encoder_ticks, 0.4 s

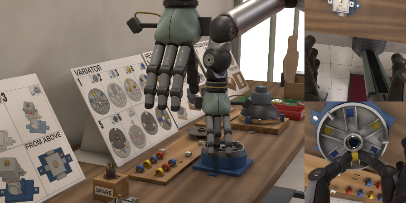R joints 112 39 -123 112 -64 11 44, 486 -196 924, -2 5 -100, -44 89 6, 9, tips 0 -14 145, 23 82 143, 0 12 147, -23 82 143. L joints -22 137 46 125 -72 41 -111, 414 254 1152, 0 0 -100, 0 -100 0, 126, tips 0 76 145, 23 -74 147, 0 -74 147, -23 -74 147. Torso joints 733. Base. Camera 110 1018 1309, 41 -89 -21, -91 -42 0
3323,2491,651,3326,1319,2172,2553,9,0,-14,145,23,82,143,0,12,147,-23,82,143,1794,3603,2570,3467,1225,2519,789,126,0,76,145,23,-74,147,0,-74,147,-23,-74,147,733,0,0,2048

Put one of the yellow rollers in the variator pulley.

3323,2491,650,3326,1319,2172,2553,15,0,-18,144,23,82,143,0,16,146,-23,82,143,1794,3604,2570,3467,1225,2519,789,126,0,76,145,23,-74,147,0,-74,147,-23,-74,147,733,0,0,2048
